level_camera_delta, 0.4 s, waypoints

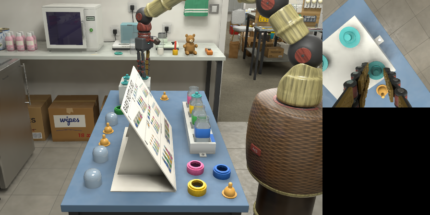R -82 448 1544, 0 100 0, 56 0 83, 30. Base. Camera 578, 0 39 92, 100 -1 0

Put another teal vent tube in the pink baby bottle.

R501503500500500500470
